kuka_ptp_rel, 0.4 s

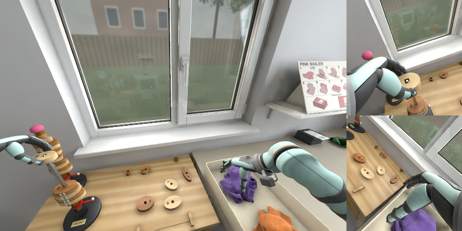R joints 39 60 -15 121 100 -93 52, 461 -198 222, -10 18 -98, 87 50 0, 77, tips 12 -5 105, 18 84 105, 4 84 105. L joints -3 77 44 116 115 -95 80, 416 434 357, 19 -47 -86, -92 -38 0, 38, tips 12 -14 105, 18 -64 106, 3 -65 105. Torso joints 232. Base. Head 3 18. Camera 162 6 629, 90 5 -43, 5 -100 -1

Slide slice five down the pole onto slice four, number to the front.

R: PTP_REL {A1 0.02, A2 -0.04, A3 -0.05, A4 -0.01, A5 -0.05, A6 -0.01, A7 0.03}
L: PTP_REL {A1 0.21, A2 -3.58, A3 -1.45, A4 1.46, A5 -2.77, A6 0.02, A7 -0.95}
L: GRIP(22.8)
